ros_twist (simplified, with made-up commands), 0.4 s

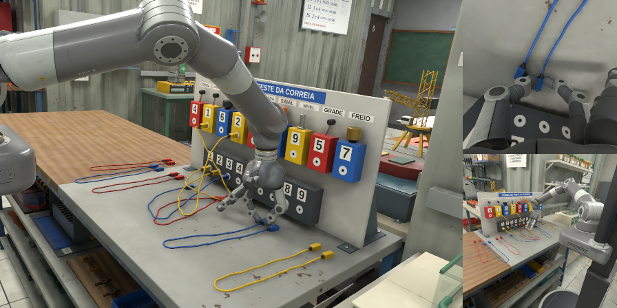R 710 -181 22, 7 -3 -100, -30 95 -5, 9, tips 0 -17 175, 30 123 158, 0 16 176, -30 123 159. Base. Camera -18 -828 467, 65 71 -27, 75 -65 9

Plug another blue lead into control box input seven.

twist: {linear: {x: -0.028, y: 0.003, z: 0.117}, angular: {x: 0.02, y: -0.03, z: -0.02}}
gripper: {position: 0.000}
thumb: {thumb_x: 0.000, thumb_y: 0.035, thumb_z: -0.025}
index: {index_x: 0.000, index_y: -0.024, index_z: 0.019}
middle: {middle_x: 0.000, middle_y: -0.053, middle_z: -0.041}
ring: {ring_x: 0.000, ring_y: -0.024, ring_z: 0.020}
cmd_vel: {linear: {x: 0.000, y: 0.000}, angular: {z: 0.000}}
